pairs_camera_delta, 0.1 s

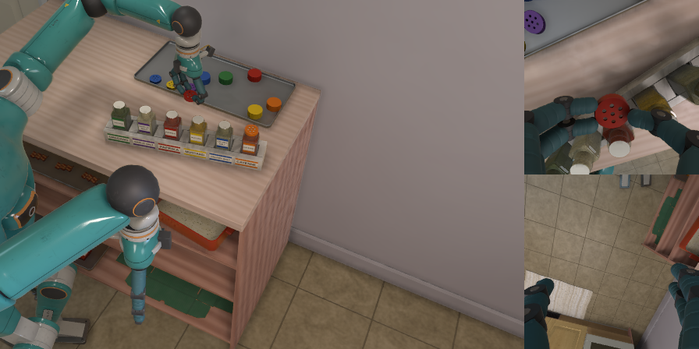R -197 174 882, -8 65 76, 5 -76 65, 126, tips 0 -75 146, 12 74 147, -12 74 147. L -197 -215 1398, -7 64 76, 65 61 -45, 29, tips 0 25 130, 12 -22 130, -12 -21 130. Base. Camera 1947, 8 -65 -76

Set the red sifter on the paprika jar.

R: position x=+0 y=+0 z=+0 | L: position x=-28 y=+19 z=-40 rotation rx=-0.7 ry=+2.6 rz=+3.6 grip=-15 thumb thumb_x=+0 thumb_y=-5 thumb_z=-2 index index_x=+0 index_y=+5 index_z=-2 middle middle_x=+0 middle_y=+4 middle_z=-2 | base forward=+0 left=+0 turn_left=+0.0
